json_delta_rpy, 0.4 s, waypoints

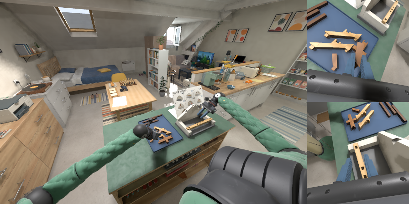R 446 -786 1041, 21 65 -73, 96 -29 2, 31. L 535 -398 990, 8 -72 -69, -97 -22 12, 15. Base. Camera 131 -62 1610, 68 -50 -54, -59 -81 0

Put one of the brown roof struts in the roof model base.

{"right": {"position": {"x": 15.1, "y": 85.7, "z": 36.5}, "rotation": {"roll": 10.4, "pitch": -3.5, "yaw": -7.2}}, "left": {"position": {"x": 9.2, "y": -45.0, "z": 43.1}, "rotation": {"roll": -17.3, "pitch": -3.1, "yaw": -18.2}, "grip": 0.00}}
